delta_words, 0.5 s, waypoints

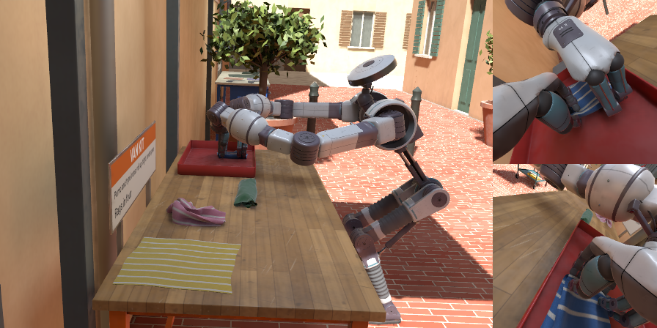R 6 573 2364, 0 100 -5, 0 -5 -100, 10, tips 22 44 152, 30 74 154, 6 75 154. L -91 574 2363, -1 100 5, 0 5 -100, 11, tips 22 -43 153, 30 -74 154, 6 -75 154. Base. Camera 1459, 1 26 97, 100 -4 0

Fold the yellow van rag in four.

R left 1 up 2 near 13 tipaway 0 open 16t500492501i500507500m500506500 L up 2 near 13 open 14t500508500i500494500m500495500 B500500500
